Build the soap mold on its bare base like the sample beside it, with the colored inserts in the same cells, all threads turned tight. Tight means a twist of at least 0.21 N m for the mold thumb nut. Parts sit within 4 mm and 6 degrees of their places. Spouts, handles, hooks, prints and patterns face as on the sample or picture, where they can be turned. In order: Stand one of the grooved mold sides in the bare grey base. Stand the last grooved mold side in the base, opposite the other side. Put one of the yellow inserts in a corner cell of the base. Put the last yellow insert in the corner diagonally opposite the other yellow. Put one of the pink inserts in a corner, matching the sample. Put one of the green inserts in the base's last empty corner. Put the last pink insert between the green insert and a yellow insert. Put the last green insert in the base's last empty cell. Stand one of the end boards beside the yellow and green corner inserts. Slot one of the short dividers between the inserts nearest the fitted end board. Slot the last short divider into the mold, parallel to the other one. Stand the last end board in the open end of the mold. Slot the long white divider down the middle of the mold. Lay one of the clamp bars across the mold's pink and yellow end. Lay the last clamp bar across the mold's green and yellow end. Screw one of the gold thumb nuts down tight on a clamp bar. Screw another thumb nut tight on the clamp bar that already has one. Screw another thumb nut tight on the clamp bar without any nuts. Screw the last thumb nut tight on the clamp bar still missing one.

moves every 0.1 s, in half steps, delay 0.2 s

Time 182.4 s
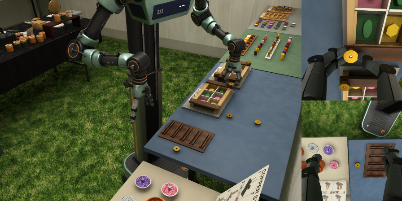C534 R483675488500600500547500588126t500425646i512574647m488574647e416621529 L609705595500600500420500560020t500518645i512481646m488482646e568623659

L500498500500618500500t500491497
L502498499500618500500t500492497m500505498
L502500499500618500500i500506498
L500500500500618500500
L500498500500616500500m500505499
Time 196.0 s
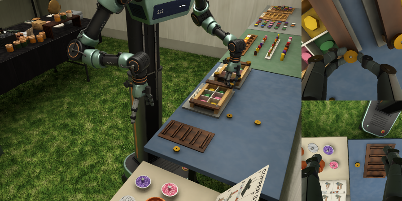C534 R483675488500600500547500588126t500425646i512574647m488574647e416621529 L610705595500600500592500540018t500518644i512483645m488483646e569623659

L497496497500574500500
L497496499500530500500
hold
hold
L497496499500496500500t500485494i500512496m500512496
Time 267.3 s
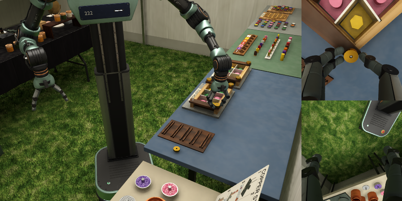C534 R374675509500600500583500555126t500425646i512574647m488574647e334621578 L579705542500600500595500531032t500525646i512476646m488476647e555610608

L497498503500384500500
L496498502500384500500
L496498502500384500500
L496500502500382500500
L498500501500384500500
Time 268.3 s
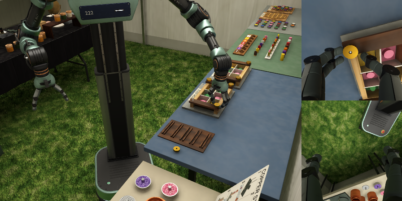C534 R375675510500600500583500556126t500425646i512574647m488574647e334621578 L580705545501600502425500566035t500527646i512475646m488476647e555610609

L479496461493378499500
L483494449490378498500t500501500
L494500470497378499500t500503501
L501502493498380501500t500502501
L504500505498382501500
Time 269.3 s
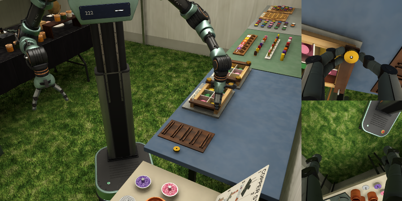C534 R374675510500600500583500555126t500425646i512574647m488574647e334621578 L578705542500600500482500402028t500522646i512479646m488475647e555610608

L500498500500548500500t500490496i500507497m500508498
L498498501500596500500t500481492i500514495m500515496
L499498503500614500500t500486495i500512496m500511497
L497498503500616500500t500485494i500512496m500510497
L498498505499618498500t500486494i500510496m500509497
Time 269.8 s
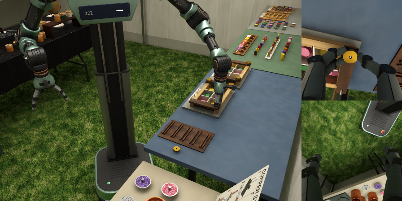C534 R374675509500600500583500555126t500425646i512574647m488574647e334621578 L578705541500600500448500415020t500517644i512482646m488480645e554611608

L498498505500618500500t500483493i500512496m500511497
L500498504500616500500t500486494i500510496m500508497
L500498504500618500500t500484493i500512496m500510497
L502498504500616500500t500482492i500513495m500512496
L502498504500618500500
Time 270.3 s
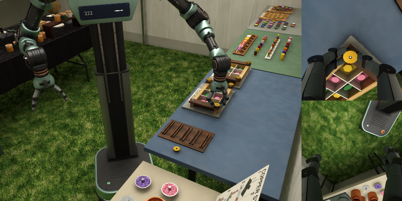C534 R374675509500600500583500555126t500425646i512574647m488574647e334621578 L578705541500600500400500493019t500517644i512482646m488480645e554611608

L503498503500616500500t500483492m500511496
L503498503500618500500
L503496501500618500500
L503496501500618500500
L504498498500618500500
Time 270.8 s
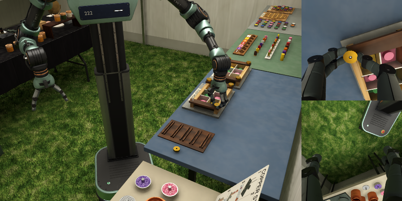C534 R374675509500600500583500555126t500425646i512574647m488574647e334621578 L578705542500600500445500584019t500517644i512482645m488480645e555610609

L504496498500618500500
L502496499500618500500
L501498497500620500500
L501496497500618500500
L501496497498618501500
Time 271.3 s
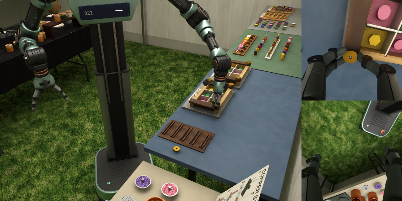C534 R374675509500600500583500555126t500425646i512574647m488574647e334621578 L579705542500600500556500583019t500517644i512482645m488481645e555610608

L498496496498618501500
L498496496500620500500t500488496i500508498m500507498
L498496496500616500500t500486494i500511496m500509497
L497496497500616500500t500484493i500512496m500511496
L497496497500620500500t500487495i500510497m500509497
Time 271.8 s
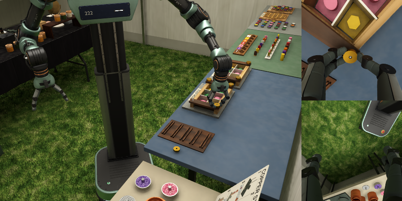C534 R374675510500600500583500555126t500425646i512574647m488574647e334621578 L579705542500600500600500502019t500517644i512482646m488480645e555610608

L495496498500618500500t500495498i500503499m500503499
L496496500498612501500t500501500i500499500m500499500
L496496500498576501500t500502500i500498500m500498500
L496496502500530500500t500503500i500497500m500497500
hold
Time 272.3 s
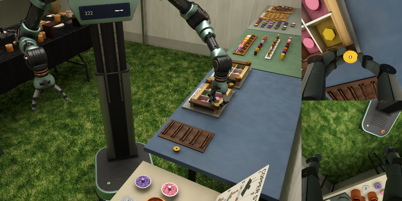C534 R374675509500600500583500555126t500425646i512574647m488574647e334621578 L579705541500600500554500416022t500519645i512481646m488479645e555611608

hold
L501500502499454498500m500501500
L501500502499408498500t500502500i500499500m500501500
L501498502500390500500t500503500i500498500m500500501
L499498503500386500500
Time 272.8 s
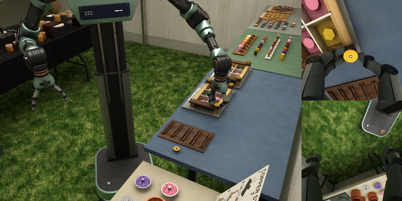C534 R374675509500600500583500555126t500425646i512574647m488574647e334621578 L579705541500600500566500425027t500521645i512478646m488477645e555611608

L500498504500384500500t500502501
L500498504500386500500
L499498503500384500500
L499498503500386500500m500499500
L497498503500384500500
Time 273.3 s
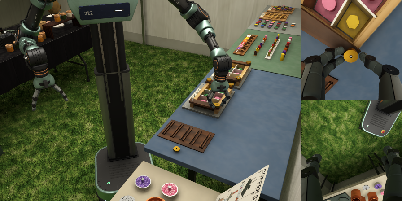C534 R374675509500600500583500555126t500425646i512574647m488574647e334621578 L579705542500600500599500517031t500525645i512476646m488477646e555610608

L497498503500384500500
L496500502500386500500
L498498501500384500500
L498498501500386500500
L496498502500388500500
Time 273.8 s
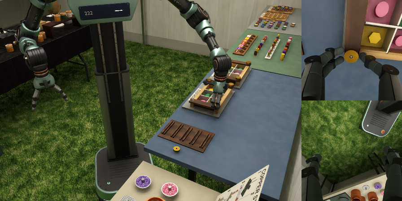C534 R374675509500600500583500555126t500425646i512574647m488574647e334621578 L578705542500600500525500597032t500525646i512476646m488476646e555610608

L496498502500388500500
L496498502500386500500
L498498501500386500500
L498500501500386500500
L498498501499388498500
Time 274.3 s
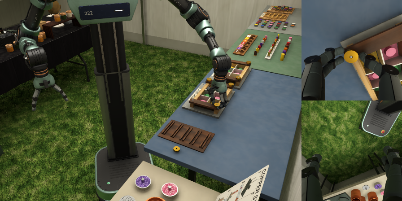C534 R374675509500600500583500555126t500425646i512574647m488574647e334621578 L578705542500600500437500578032t500525646i512476646m488476646e555610608

L498498501499386498500
L500498500500386500500
L499498498500384500500t500496500i500503500m500504500
L499498498500384500500t500495500i500510500m500511500
L499500498500394500500t500495500
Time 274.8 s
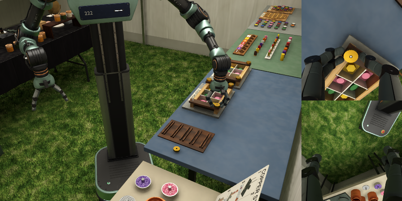C534 R374675509500600500583500555126t500425646i512574647m488574647e334621578 L578705541500600500401500487032t500525646i512476646m488476646e555610609

L500498500500426500500t500495500i500504500m500501500
L498498501500474500500t500499499i500499500m500502499
L496498502500536500500t500487495i500507497m500510496
L496498502500586500500t500478490i500516494m500520493
L497498503500610500500i500517494m500519493
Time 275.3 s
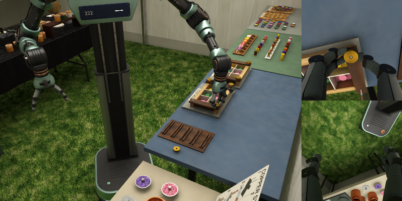C534 R374675509500600500583500555126t500425646i512574647m488574647e334621578 L578705541500600500421500438021t500520645i512482646m488481647e554611608

L497498503500614500500t500479491i500517494m500519493
L499498503498612501500i500517493
L498498501498616501500t500476489i500519492m500522491
L498498496498616501500t500474487i500523491m500522490
L497498493498616501500i500526489m500515493
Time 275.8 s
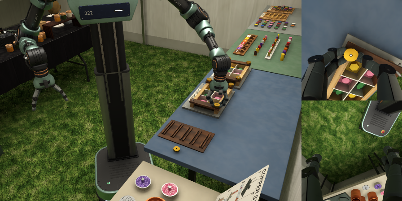C534 R374675510500600500583500556126t500425646i512574647m488574647e334621578 L578705543500600501403500523019t500518645i512480646m488483647e555610609

L495496493499616503500t500478489i500525490m500511495
L492496492499612503500i500526489
L488498492499614503500i500529488m500503499
L482498493499618503500i500527490m500504498
L470496495502616504500t500485492i500526490m500502499
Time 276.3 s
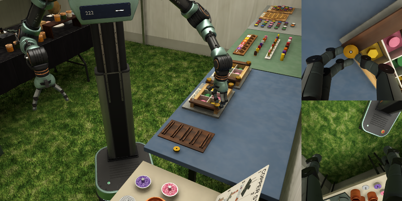C534 R375675510500600500583500556126t500425646i512574647m488574647e334621578 L582705543502600500479501598007t500511643i512476648m488498641e556609609

L462496503504614505500t500493496i500522491m500501499
L456498514505618507500t500496500i500520493m500504500
L454496526508620508500t500499501i500515495m500502501
L455496538509590507500t500513507i500500501m500491505
L491488515497486499500 B500500500
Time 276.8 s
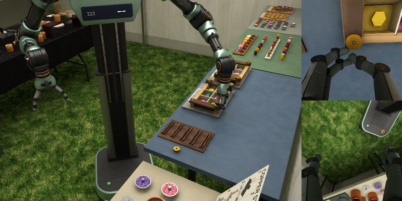C534 R375675508500600501583500555126t500425646i512574647m488574647e333620578 L584705536504600496566500575000t500502639i512488646m488496642e556610607

Li500493501
Li500492501
Li500497500
hold
L506504493t500507500i500497499m500492500
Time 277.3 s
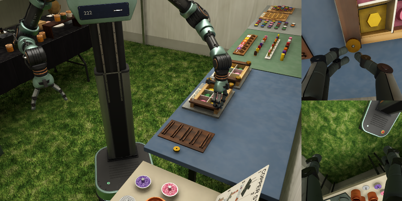C534 R372675511501600500583500555126t500425646i512574647m488574647e333620578 L582703538506600494569500573013t500515645i512482648m488487646e555609608

L501496497t500513500i500488498m500486500
L497486503i500489499
L496478506i500493500
L493476509501500502500
L487478514504500505500
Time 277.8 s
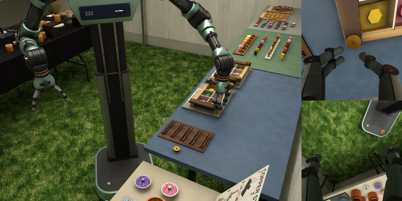C534 R374675509500600500583500555126t500425646i512574647m488574647e334621578 L583702537505600495569500572036t500527646i512474646m488475646e557608607

L481484521507500506500
L482492525507500506500
L485496521504500505500
hold
L495498504
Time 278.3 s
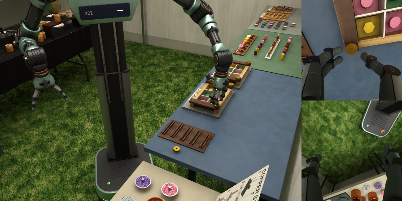C534 R374675509500600500583500555126t500425646i512574647m488574647e334621578 L579699542500600500569500572037t500528646i512473647m488473646e560603610

hold
hold
L500508500500496500500
L500520500500494500500
L498524501500494500500
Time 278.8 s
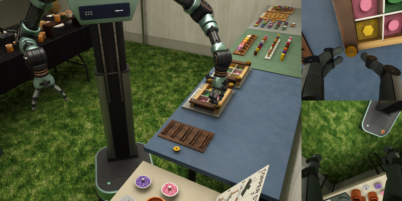C534 R374675509500600500583500555126t500425646i512574647m488574647e334621578 L579699542500600500568500573037t500528646i512473647m488473646e560604610

L499520503t500496500i500504500m500504500
L498514501500498500500t500489500i500511500m500511500
L498510501t500493498i500505499m500505499
Lt500498500i500502500m500502500
Lt500500499i500505500m500501500
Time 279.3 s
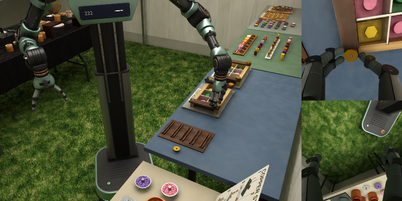C534 R374675509500600500583500555126t500425646i512574647m488574647e334621578 L578704542500600500566500575026t500522646i512479647m488479647e556608609

Lt500501501i500504501m500499501
hold
Lt500497499i500503499m500503499
Lt500488496i500509496m500510497
Lt500485494i500511495m500512496
L501498502500506500500t500485494i500512495m500511496
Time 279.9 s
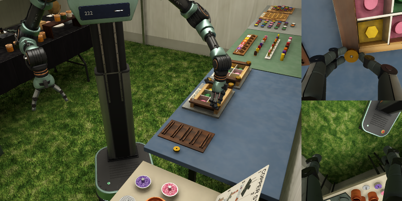C534 R374675509500600500583500555126t500425646i512574647m488574647e334621578 L578705542500600500566500575024t500522646i512482647m488479647e556609608

L501498502500532500500t500483493i500513495m500513495
L500498500500558500500t500480492i500516494m500515495
L500498500500574500500t500479491i500517493m500517494
L500498500500572500500t500481492i500516494m500515495
L500498500499548498500m500515494
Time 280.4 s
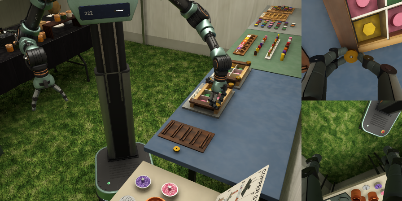C534 R374675509500600500583500555126t500425646i512574647m488574647e334621578 L578705542500600500581500559020t500519644i512484646m488482646e555609608

hold
Lt500480491i500517493m500517494
Lt500481492i500515494m500515494
L500498500500506500500
L500498500500534500500
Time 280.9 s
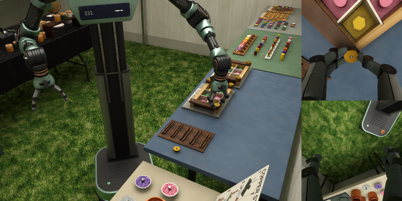C534 R374675509500600500583500555126t500425646i512574647m488574647e334621578 L579705542500600500596500529019t500519644i512484646m488482646e555609608

L500498500500560500500
L500498500500548500500
hold
Lm500516494
Lt500478490i500518493m500518493
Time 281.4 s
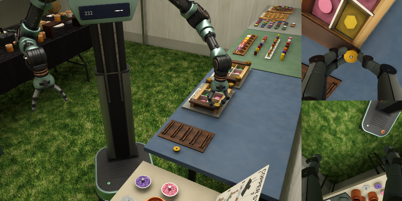C534 R374675509500600500583500555126t500425646i512574647m488574647e334621578 L579705542500600500600500498019t500519644i512484646m488482646e555610608

Lt500482492i500514494m500515494
L500498500500498500500t500494498i500505499m500505499
L500498500500494500500t500501500i500499500m500499500
L500498500500494500500t500502500i500498500m500498500
L498498501500488500500t500503500i500497500m500497500
L498500501500462500500t500503500
L499500503500434500500i500498500m500498500
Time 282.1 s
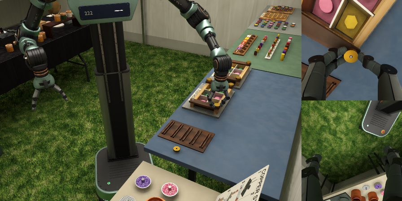C534 R374675509500600500583500555126t500425646i512574647m488574647e334621578 L579705542500600500600500501023t500521645i512482647m488480646e555609608

L499498503500420500500t500501500m500499500
L499498503500416500500t500497500m500504500
L499498503500416500500t500491500
L499498503500422500500t500494501
L498498501500446500500t500501500m500500501
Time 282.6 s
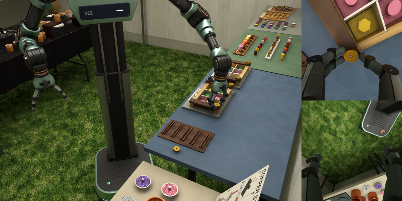C534 R374675509500600500583500555126t500425646i512574647m488574647e334621578 L579705542500600500585500553027t500523645i512479646m488478646e555609608

Lt500492496i500509497m500510497
L498498501500514500500t500480490i500518494m500518493
L498498501500544500500t500471484i500524490m500523489
L498498501500564500500t500473485i500521491m500521490
L498496501500574500500t500472485i500522491m500522491
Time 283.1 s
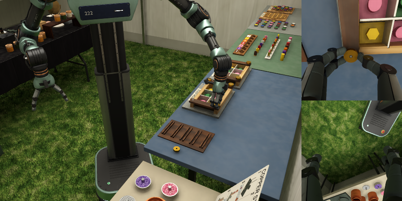C534 R374675509500600500583500555126t500425646i512574647m488574647e334621578 L579705542500600500562500579020t500519644i512482646m488482646e555609608

L498496501499578498500
L498496501499576498500
L498496501500548500500
hold
hold
